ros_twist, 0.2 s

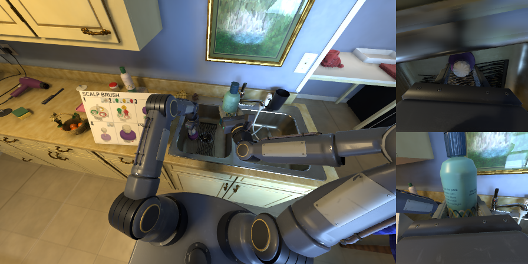R 500 -45 1184, 94 35 -1, 35 -94 0, 60. L 611 150 835, 1 0 -100, 97 -25 1, 54. Base. Head 10 53. Camera 47 12 1586, 59 10 -80, 17 -99 0

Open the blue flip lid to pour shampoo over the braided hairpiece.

right_twist: {linear: {x: -0.005, y: 0.041, z: -0.052}, angular: {x: 0.00, y: 0.01, z: 0.17}}
right_gripper: {position: 0.050}
left_twist: {linear: {x: -0.005, y: -0.003, z: 0.060}, angular: {x: 0.00, y: 0.00, z: 0.00}}
left_gripper: {position: 0.054}
cmd_vel: {linear: {x: 0.000, y: 0.000}, angular: {z: 0.00}}
head: {pan: 0.00, tilt: 0.00}
